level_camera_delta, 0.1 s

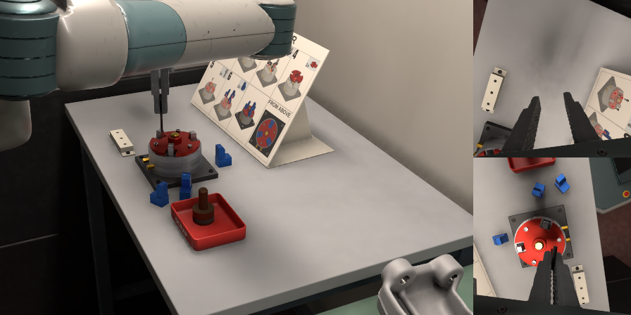R -157 577 1286, -1 100 0, -100 -1 -7, 4. L -179 587 1539, 0 100 0, 58 0 81, 39. Base. Camera 735, 1 48 88, 100 -1 0

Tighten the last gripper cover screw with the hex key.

R506501508500436500496 L500500500 B500500500
